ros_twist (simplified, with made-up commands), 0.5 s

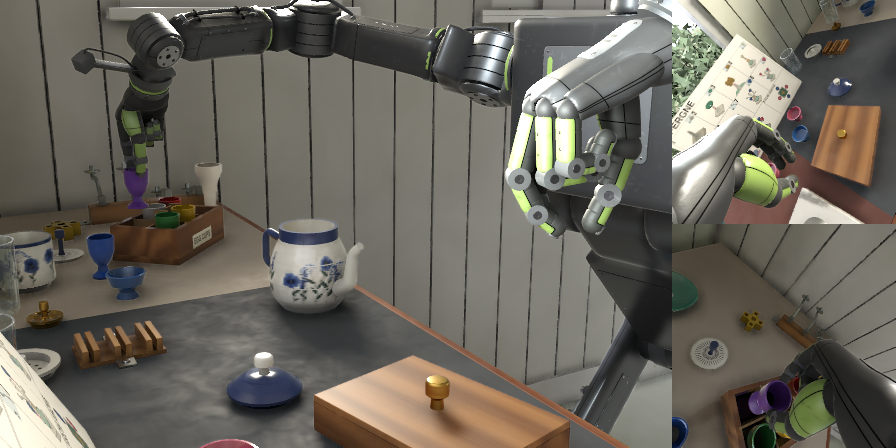R 489 -579 152, 1 1 -100, -15 -99 -1, 22, tips 15 21 125, 15 70 126, 7 45 63, -10 43 56, -22 42 51. L 523 276 232, 0 0 -100, -76 65 0, 13, tips 15 -33 125, 24 -60 125, 6 -61 126, -10 -40 66, -21 -39 60. Base. Camera 982 597 363, -59 -77 -25, -79 61 -1

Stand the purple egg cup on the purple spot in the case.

right_twist: {linear: {x: 0.001, y: -0.002, z: -0.107}, angular: {x: 0.00, y: 0.00, z: 0.00}}
right_gripper: {position: 0.006}
right_thumb: {thumb_x: 0.000, thumb_y: 0.000, thumb_z: 0.000}
right_index: {index_x: 0.000, index_y: 0.000, index_z: 0.000}
right_middle: {middle_x: 0.000, middle_y: 0.000, middle_z: 0.000}
right_ring: {ring_x: 0.000, ring_y: 0.000, ring_z: 0.000}
right_little: {little_x: 0.000, little_y: 0.000, little_z: 0.000}
left_twist: {linear: {x: 0.000, y: 0.001, z: 0.000}, angular: {x: 0.00, y: 0.00, z: 0.00}}
left_gripper: {position: 0.013}
left_thumb: {thumb_x: 0.000, thumb_y: 0.000, thumb_z: 0.000}
left_index: {index_x: 0.000, index_y: 0.000, index_z: 0.000}
left_middle: {middle_x: 0.000, middle_y: 0.000, middle_z: 0.000}
left_ring: {ring_x: 0.000, ring_y: 0.000, ring_z: 0.000}
left_little: {little_x: 0.000, little_y: 0.000, little_z: 0.000}
cmd_vel: {linear: {x: 0.000, y: 0.000}, angular: {z: 0.000}}
